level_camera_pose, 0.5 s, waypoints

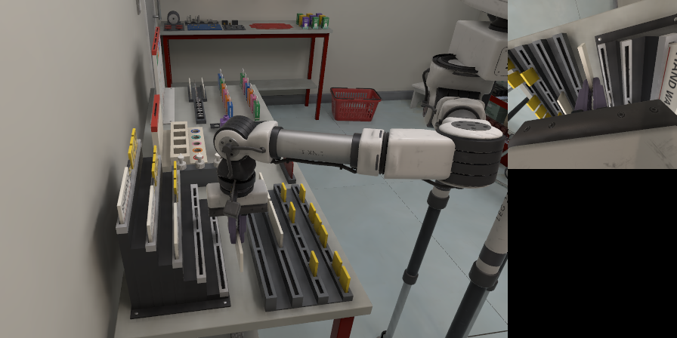R -20 527 607, 1 100 1, -99 1 -17, 5. Base. Camera 656, 1 52 86, 100 -3 0
R495632402501600501401501483005 B500500500

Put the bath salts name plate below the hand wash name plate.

R475632405500600501401500483000
